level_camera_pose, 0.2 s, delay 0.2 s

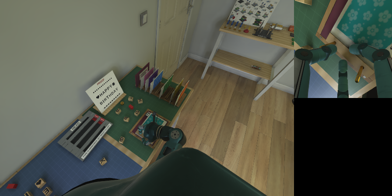R -16 731 311, -40 89 23, 76 46 -47, 28, tips 0 -22 152, 19 11 152, -20 11 152. Base. Head -52 52. Camera 768, 0 78 62, 100 0 0
R496683328460589523576546453028t500500500i500500500m500500500 B500500500 E500500

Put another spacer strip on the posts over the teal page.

R497683328460589522576546453035t500495500i502501500m498501500
